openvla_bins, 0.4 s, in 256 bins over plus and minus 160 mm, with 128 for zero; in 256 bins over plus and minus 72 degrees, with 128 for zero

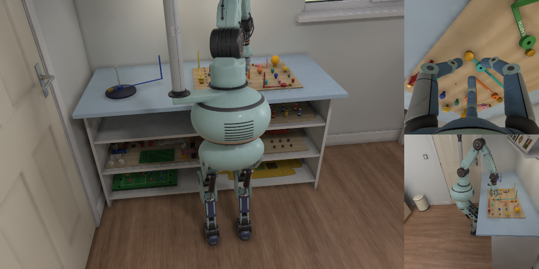R 220 -340 1749, 4 84 54, -39 -48 78, 40, tips 0 -27 146, 24 14 146, -24 14 146. Base. Camera 1536, -5 -84 -54

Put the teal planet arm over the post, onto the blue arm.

132 134 132 128 128 128 71 128 128 128 128 128 128 128 128 128 128 128 128
